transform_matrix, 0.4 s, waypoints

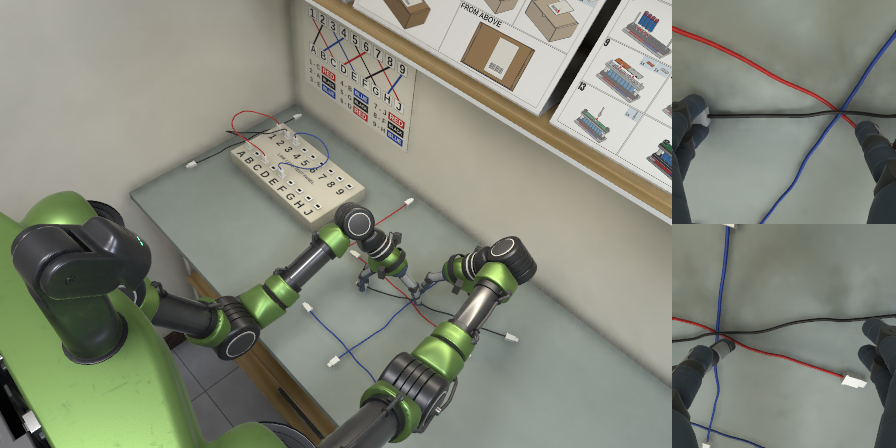R 702 -16 59, -3 12 -99, 36 -93 -12, 120, tips 0 -68 145, 12 69 146, -12 68 146. L 638 107 23, 7 -10 -99, 40 -91 12, 120, tips 0 68 146, 12 -69 146, -12 -69 146. Base. Camera 9 -428 1218, 42 49 -76, 76 -65 0
right matrix: 0.933 0.359 -0.035 0.702 0.360 -0.926 0.116 -0.016 0.010 -0.121 -0.993 0.059; gripper: 0.120; thumb: 0.000 -0.068 0.145; index: 0.012 0.069 0.146; middle: -0.012 0.068 0.146
left matrix: 0.915 0.398 0.070 0.638 0.403 -0.910 -0.098 0.107 0.025 0.118 -0.993 0.023; gripper: 0.120; thumb: 0.000 0.068 0.146; index: 0.012 -0.069 0.146; middle: -0.012 -0.069 0.146
base: 0.000 0.000 0.000

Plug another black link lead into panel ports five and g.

right matrix: 0.913 0.405 -0.050 0.695 0.408 -0.904 0.129 -0.011 0.007 -0.138 -0.990 0.057; gripper: 0.126; thumb: 0.000 -0.095 0.133; middle: -0.012 0.069 0.146
left matrix: 0.894 0.443 0.059 0.642 0.447 -0.885 -0.128 0.106 -0.005 0.141 -0.990 0.015; gripper: 0.125; thumb: 0.000 0.080 0.141; index: 0.012 -0.069 0.147; middle: -0.012 -0.069 0.147
base: 0.000 0.000 0.001
